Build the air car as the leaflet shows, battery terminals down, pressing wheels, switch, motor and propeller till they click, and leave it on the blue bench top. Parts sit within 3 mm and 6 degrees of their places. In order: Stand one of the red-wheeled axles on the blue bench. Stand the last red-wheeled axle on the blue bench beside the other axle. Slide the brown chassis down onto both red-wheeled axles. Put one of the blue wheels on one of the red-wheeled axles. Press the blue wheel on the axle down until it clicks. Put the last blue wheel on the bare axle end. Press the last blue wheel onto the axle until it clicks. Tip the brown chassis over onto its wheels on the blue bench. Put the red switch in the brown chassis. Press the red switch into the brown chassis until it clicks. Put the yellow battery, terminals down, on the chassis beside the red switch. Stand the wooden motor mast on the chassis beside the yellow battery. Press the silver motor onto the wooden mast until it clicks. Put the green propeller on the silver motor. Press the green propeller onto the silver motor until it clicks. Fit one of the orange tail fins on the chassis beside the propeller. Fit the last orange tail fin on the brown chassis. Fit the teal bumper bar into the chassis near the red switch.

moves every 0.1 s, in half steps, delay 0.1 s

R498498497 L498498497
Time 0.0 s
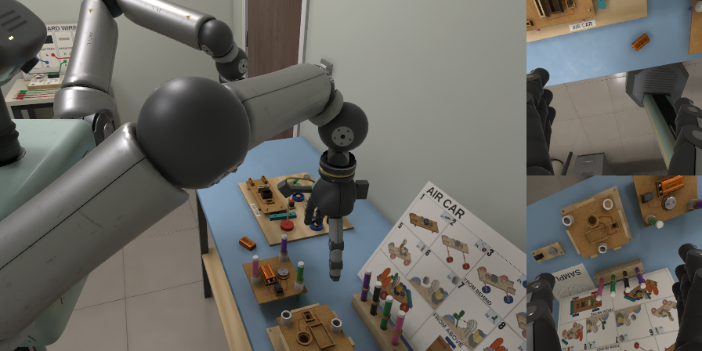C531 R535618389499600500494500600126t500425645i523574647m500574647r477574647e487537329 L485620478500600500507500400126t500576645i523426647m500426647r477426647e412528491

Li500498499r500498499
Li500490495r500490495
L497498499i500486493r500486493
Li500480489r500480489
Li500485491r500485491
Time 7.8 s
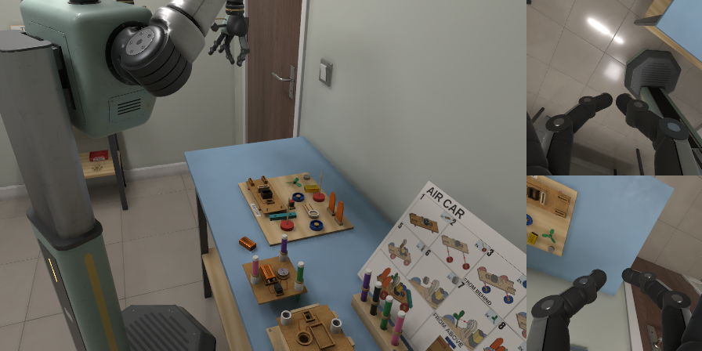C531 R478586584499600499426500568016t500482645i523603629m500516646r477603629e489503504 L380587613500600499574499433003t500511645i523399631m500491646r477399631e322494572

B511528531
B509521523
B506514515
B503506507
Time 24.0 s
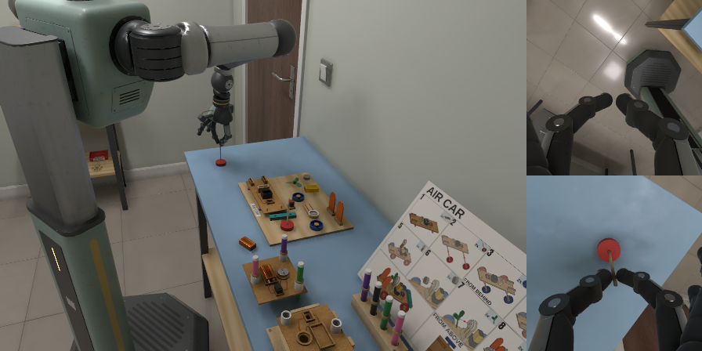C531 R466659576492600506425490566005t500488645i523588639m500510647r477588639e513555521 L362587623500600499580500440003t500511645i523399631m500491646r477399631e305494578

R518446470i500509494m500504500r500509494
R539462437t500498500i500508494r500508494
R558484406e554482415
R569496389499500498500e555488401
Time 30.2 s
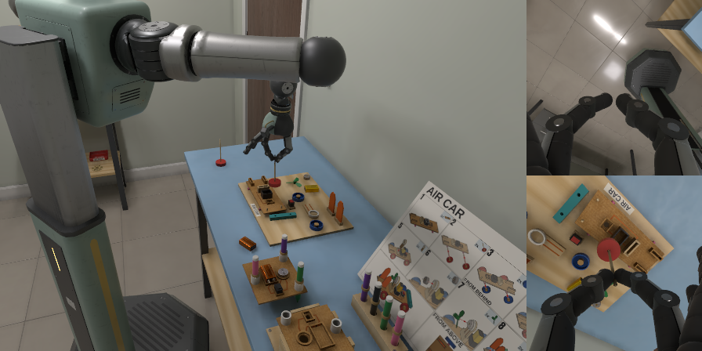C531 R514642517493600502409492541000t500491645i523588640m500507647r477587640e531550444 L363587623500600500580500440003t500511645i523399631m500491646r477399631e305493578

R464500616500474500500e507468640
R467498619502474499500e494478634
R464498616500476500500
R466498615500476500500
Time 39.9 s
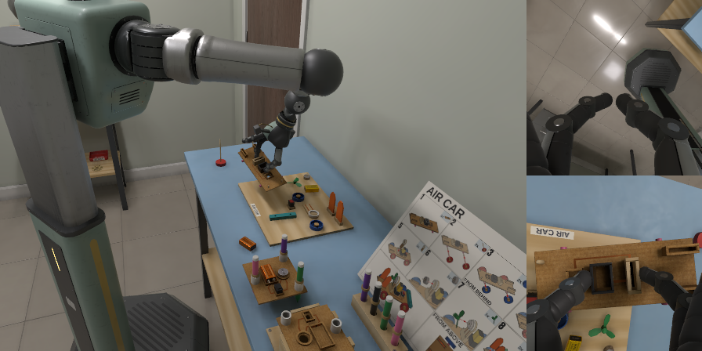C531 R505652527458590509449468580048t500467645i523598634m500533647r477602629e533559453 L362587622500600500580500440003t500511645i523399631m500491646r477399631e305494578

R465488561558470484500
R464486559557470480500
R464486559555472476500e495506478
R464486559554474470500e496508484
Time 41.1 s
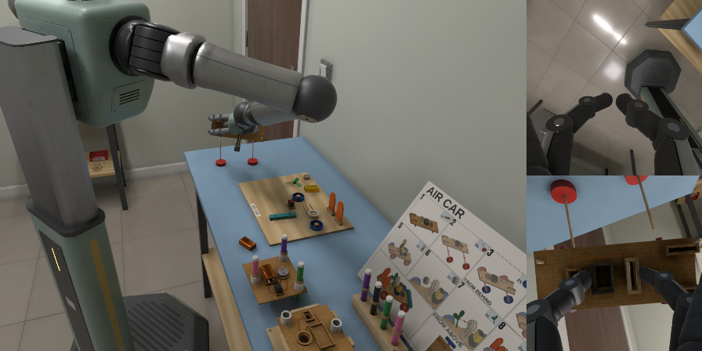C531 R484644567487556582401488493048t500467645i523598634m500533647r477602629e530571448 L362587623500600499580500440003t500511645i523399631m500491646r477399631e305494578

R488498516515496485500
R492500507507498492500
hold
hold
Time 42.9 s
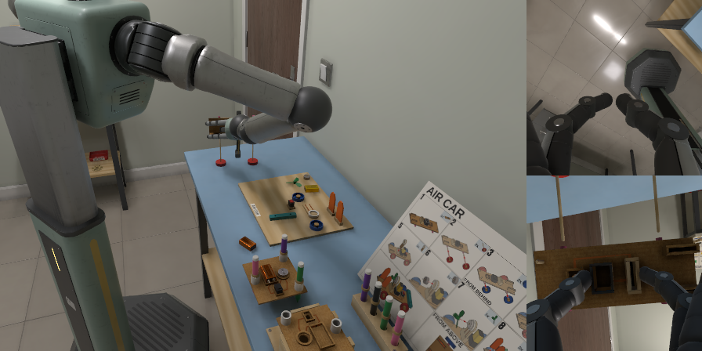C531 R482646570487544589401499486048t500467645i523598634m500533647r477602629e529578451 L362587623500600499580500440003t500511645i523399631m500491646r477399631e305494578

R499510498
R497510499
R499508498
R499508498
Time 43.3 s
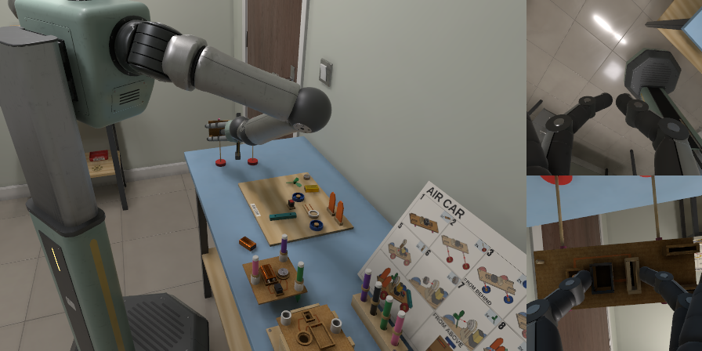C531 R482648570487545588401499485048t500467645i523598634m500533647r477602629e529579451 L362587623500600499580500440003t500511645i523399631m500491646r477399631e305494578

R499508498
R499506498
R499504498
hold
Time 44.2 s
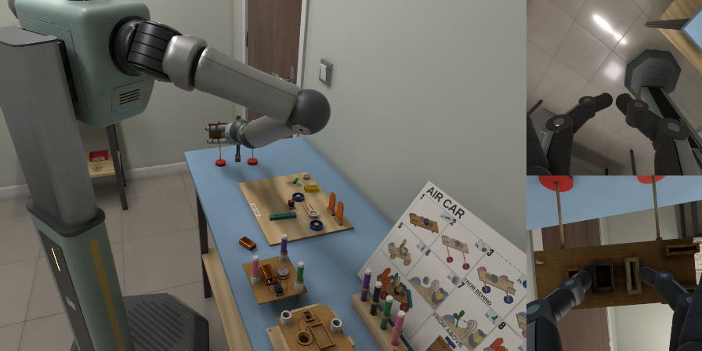C531 R482651570487545588401499485048t500467645i523598634m500533647r477602629e528581452 L362587623500600500580500440003t500511645i523399631m500491646r477399631e305494578

R496552497
R499558498e491530525
R499556498e491528525
R499546498
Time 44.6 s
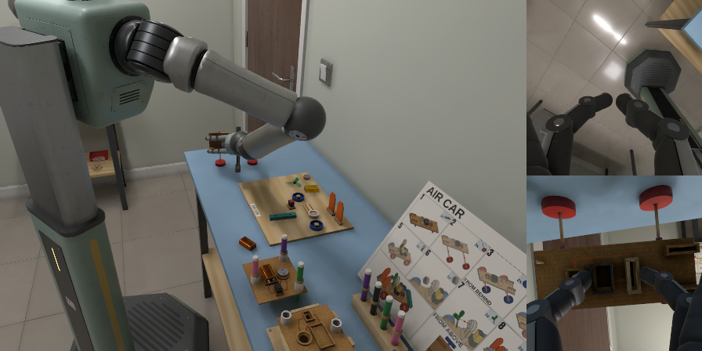C531 R482662570486545588401499485048t500467645i523598634m500533647r477602629e527586456 L362587623500600499580500440003t500511645i523399631m500491646r477399631e305494578

R499534498
R499522498
R501514497
R501506497
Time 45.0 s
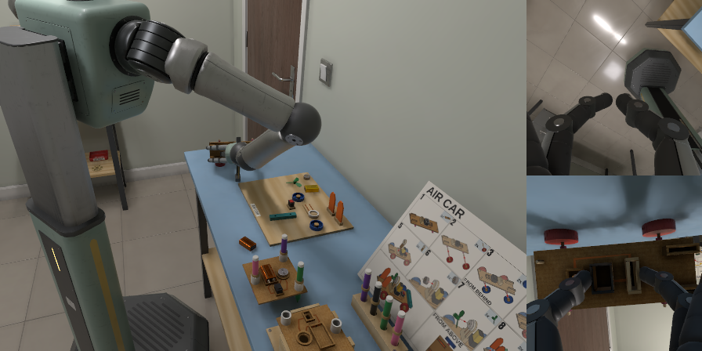C531 R482670570486545588401499485048t500467645i523598634m500533647r477602629e525591458 L362587623500600500580500440003t500511645i523399631m500491646r477399631e305494578

hold
hold
Rt500485500i500501499m500511500
Rt500479499m500513500
Rt500478499m500514500
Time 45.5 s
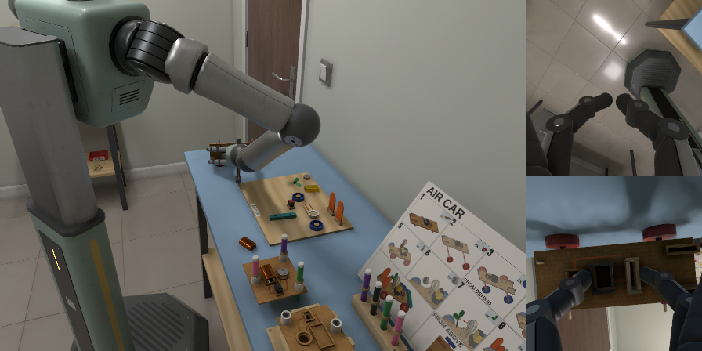C531 R482671570486545588401499485051t500466645i523597634m500534647r477602629e525591459 L362587623500600499580500440003t500511645i523399631m500491646r477399631e305494578

Rt500492499m500505499
Rt500504500m500498499
Rt500508501m500496500
Rt500507501m500497500
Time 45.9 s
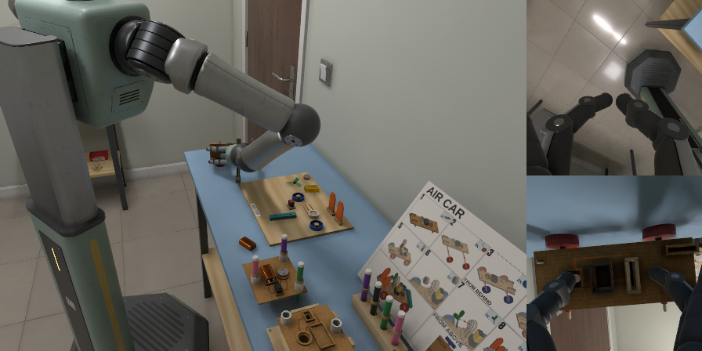C531 R482671570486545588401499485077t500450644i523596635m500544647r477602629e525591459 L362587623500600499580500440003t500511645i523399631m500491646r477399631e305494578

Rm500498500
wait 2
Rt500501500
hold
Rt500501500i500507494m500498500
R500494488t500503500m500495500
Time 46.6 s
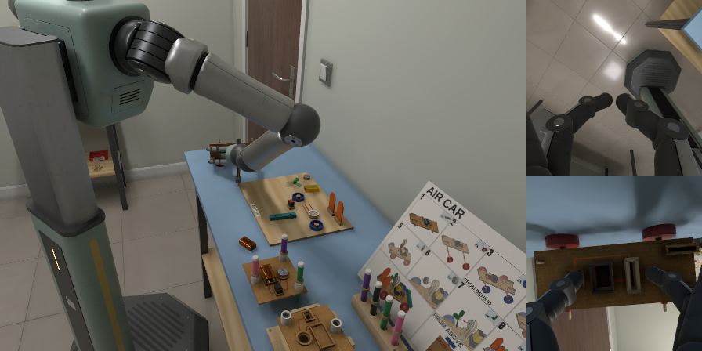C531 R482671570487545588401499485067t500457645i523596635m500541647r477602629e525591459 L362587623500600499580500440003t500511645i523399631m500491646r477399631e305494578

R504486475t500510499i500504497m500484498r500497503
R518480454495500498500t500501500i500503497m500499500r500501500
R531480437485500497500t500499500m500504500
R557488430469502497500
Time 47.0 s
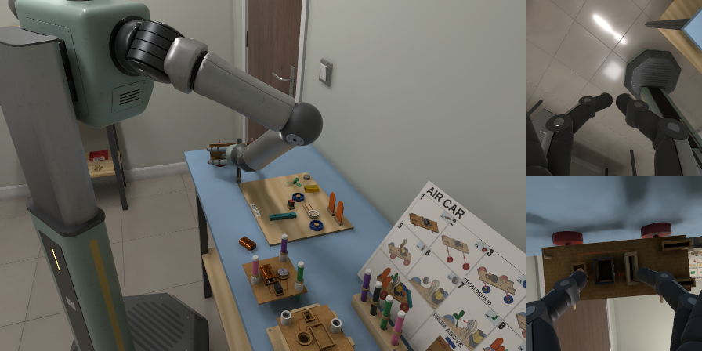C531 R484669565487547587401499485053t500462645i523601631m500532646r477602630e526588453 L362587623500600499580500440003t500511645i523399631m500491646r477399631e305494578

R580498426453502494500
R591500425446500493500e512420464
R595502424443502493500e510432481
R595504424443502493500e508452498
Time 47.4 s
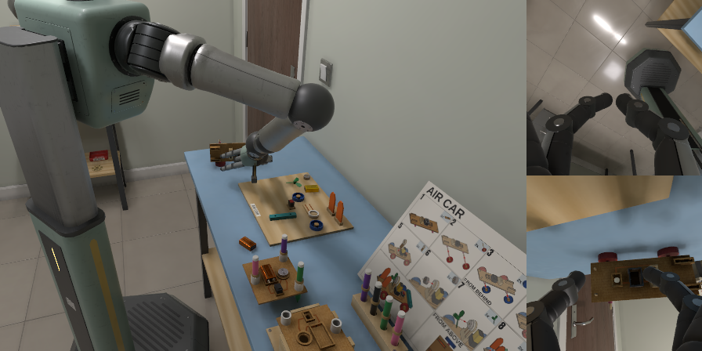C531 R501668547490575566401499487062t500459645i523602629m500539646r477601630e529568441 L362587622500600500580500440003t500511645i523399631m500491646r477399631e305493578

R595504424443502493500e510462515
R595504424442504491500
R592504426442504491500
R585504435447502491500
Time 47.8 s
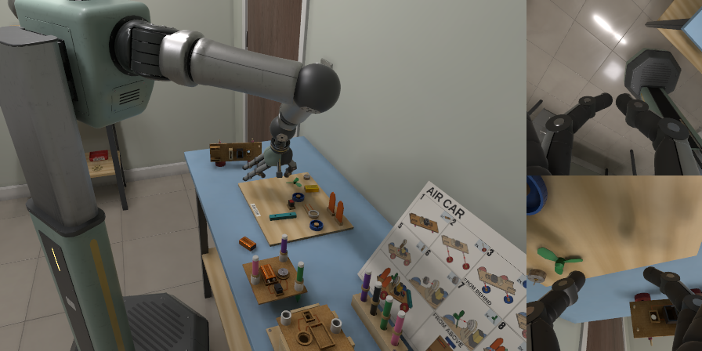C531 R519670531495593536401499490063t500459645i523602629m500539646r477601631e530563443 L363587623500600500580500440003t500511645i523399631m500491646r477399631e305494578

R570502445457502492500
R548502462469502494500
R529500477480502497500
R512500489490500499500
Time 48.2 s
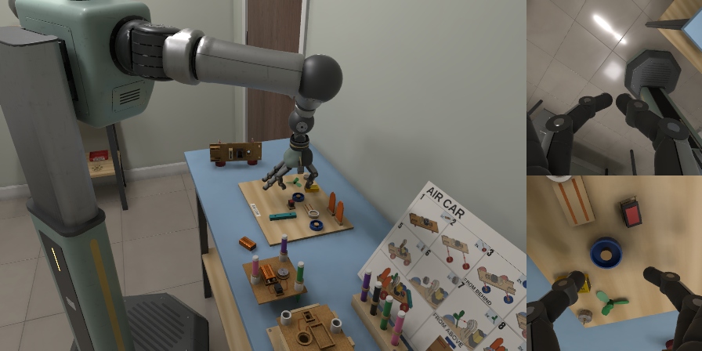C531 R534671519500600505400500492063t500459645i523602629m500539646r477601631e532561452 L363587623500600500580500440003t500511645i523399631m500491646r477399631e305494578

hold
hold
R500498500
hold
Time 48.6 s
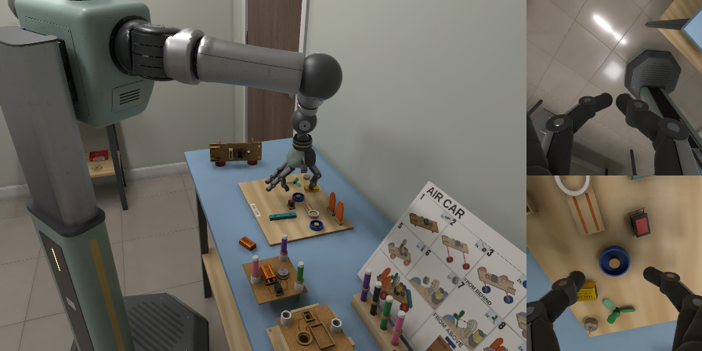C531 R536671517500600501400500492063t500459645i523602629m500539646r477601631e533561454 L362587622500600500580500440003t500511645i523399631m500491646r477399631e305494578

hold
R498506497500502500500t500503500m500497500
R497516495t500505500m500495500
R497526495499502503500
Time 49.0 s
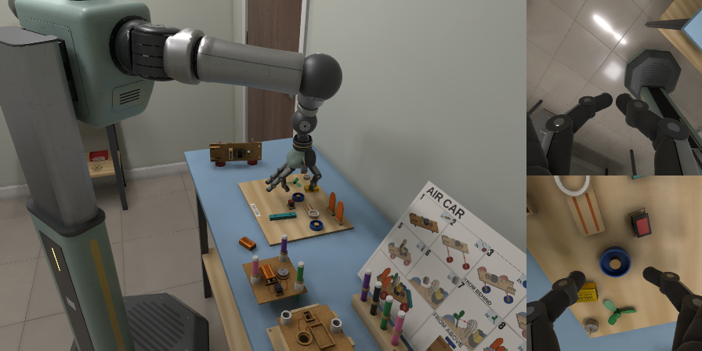C531 R536672517500600500400500492060t500460645i523602629m500538646r477601631e533561454 L363587623500600500580500440003t500511645i523399631m500491646r477399631e305494578

R498530497t500501500m500499500
R500526496500502500500t500507499i500498502m500489499r500500499e501506513
R499518498t500501500i500501500m500499500r500501499
R500508500t500505499i500500501m500494499
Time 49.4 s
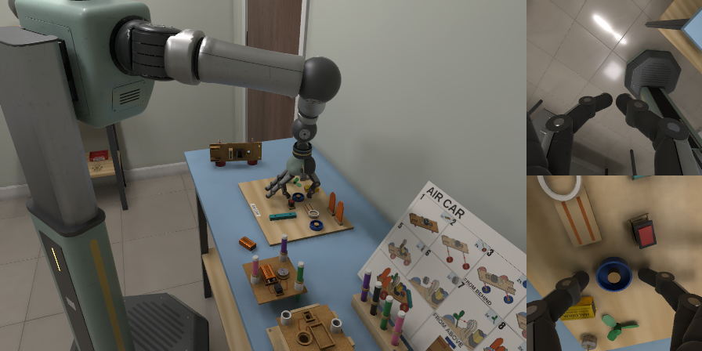C531 R536678516499600500400499494049t500465645i523602630m500531646r477600632e533564456 L363587623500600500580500440003t500511645i523399631m500491646r477399631e305494578

Rt500500501i500501499m500503501
R498500497r500504496
Ri500501499m500504501
Rt500501500m500500501r500503498
Rt500505500m500496500
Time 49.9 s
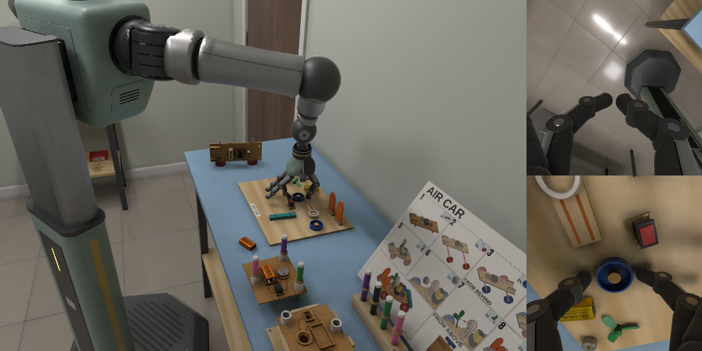C531 R536679517500600500400500494048t500466645i523603629m500531646r477600631e533564457 L362587623500600500580500440003t500511645i523399631m500491646r477399631e305494578

hold
Rt500505500m500495500
Rt500506500m500495500
Rm500495500
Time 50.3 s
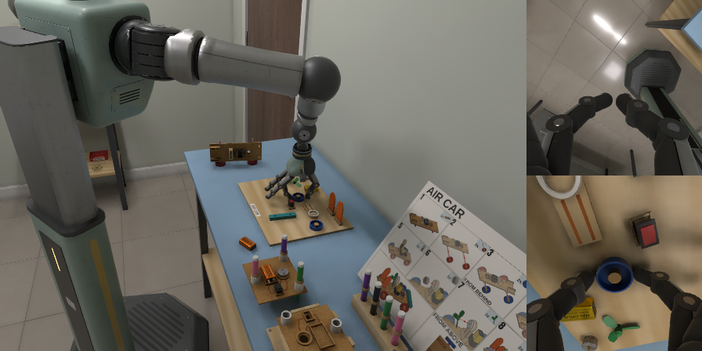C531 R536679517500600500400500494041t500469645i523603629m500528646r477602629e533564457 L362587623500600500580500440003t500511645i523399631m500491646r477399631e305494578

Rt500506500m500496500
Rt500503499i500499501m500497499
Rt500505498i500495504m500492498r500495504
Rt500505498i500494505m500491498r500494505
Rt500506499i500494505r500494505
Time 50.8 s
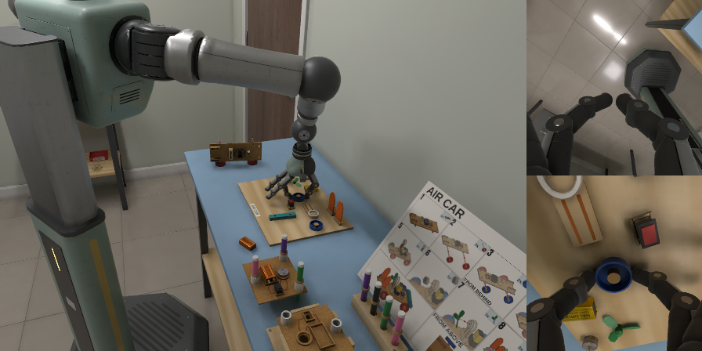C531 R536679517500600500400500494036t500472645i523600631m500525646r477600631e533564457 L362587623500600500580500440003t500511645i523399631m500491646r477399631e305494578

Ri500494505r500494505
R498498497i500494505r500494505
R498490497i500493505r500493505
R499474498
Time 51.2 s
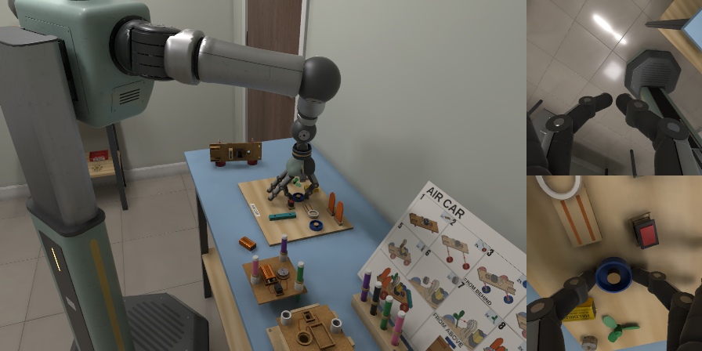C531 R536678516500600500400500494036t500472645i523593637m500525646r477593637e533564457 L362587623500600500580500440003t500511645i523399631m500491646r477399631e305494578

R500450500i500498501
R498428501i500498501r500496502
R495406507i500497502r500496502
R486398519i500496502r500496502
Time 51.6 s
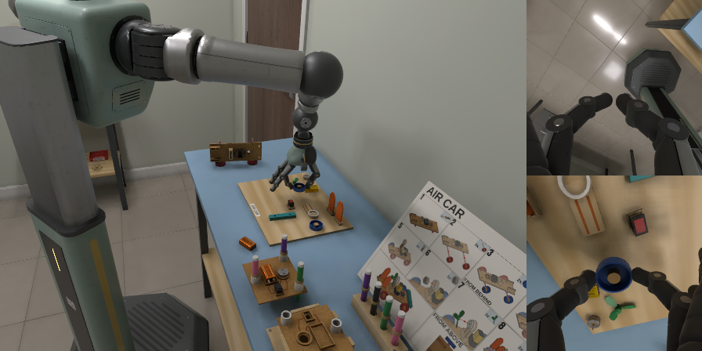C531 R536666517500600500400500494036t500472645i523589640m500525646r477587640e533560453 L363587623500600500580500440003t500511645i523399631m500491646r477399631e305494578

R468424550m500491498r500496502
R450454583e508482580
R438480598i500497501e505490607
R437492601e496500608
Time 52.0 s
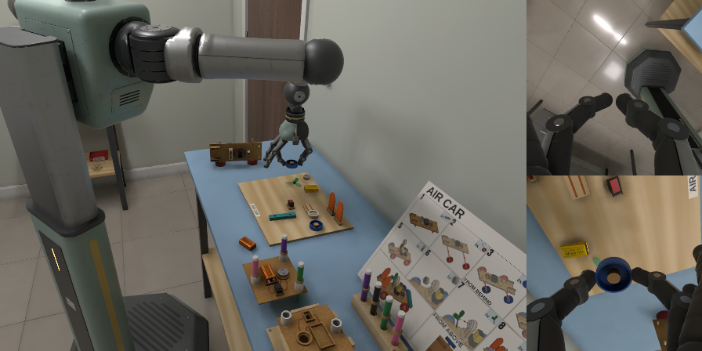C531 R528652530500600500400500494036t500472645i523585642m500525646r477583642e534555460 L362587622500600500580500440003t500511645i523399631m500491646r477399631e305494578

R434498603e489500616
R435498598e482488615
R434494600e473484616
R435496598e463482614
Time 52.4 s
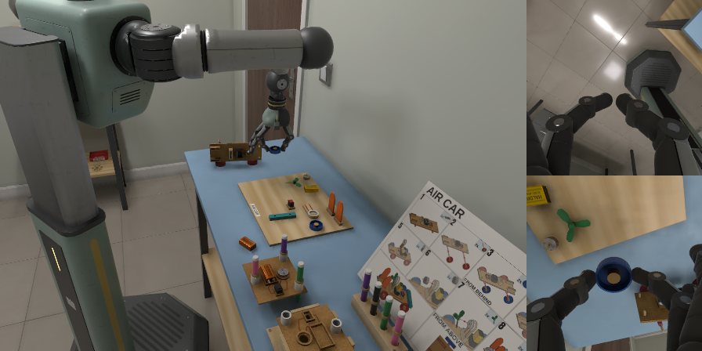C531 R514652552500600500400500494036t500472645i523582643m500525646r477583643e532553484 L363587623500600500580500440003t500511645i523399631m500491646r477399631e305494578

R438494598e455480609
R438494598e450492603
R445498586e452506586
R455496571e455502571
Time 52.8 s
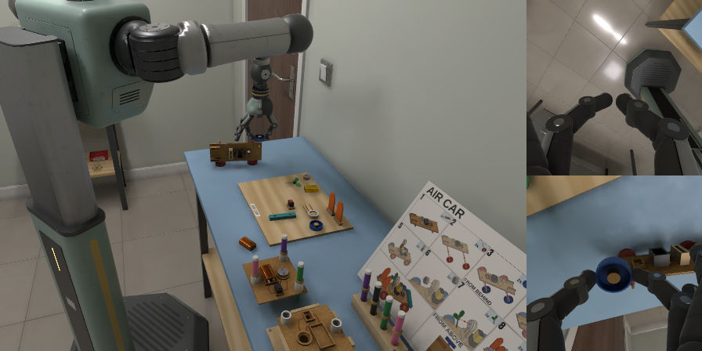C531 R501651574500600499400500494036t500472645i523582643m500525646r477583643e522550508 L362587623500600499580500440003t500511645i523399631m500491646r477399631e305494578

R469496547
R481498527
R491500509
hold
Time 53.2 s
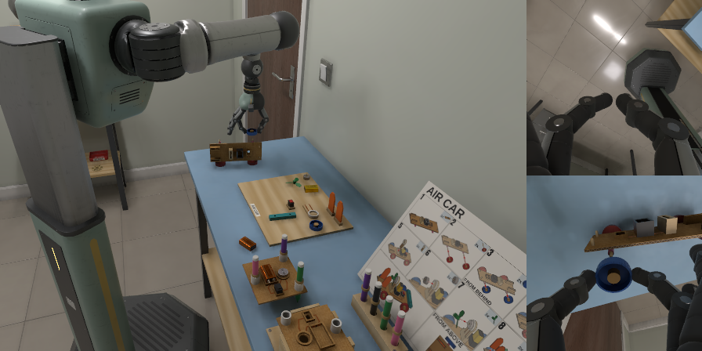C531 R495651584500600499400500494036t500472645i523582643m500525646r477583643e515551519 L362587623500600499580500440003t500511645i523399631m500491646r477399631e305494578

hold
hold
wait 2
R503498496
hold
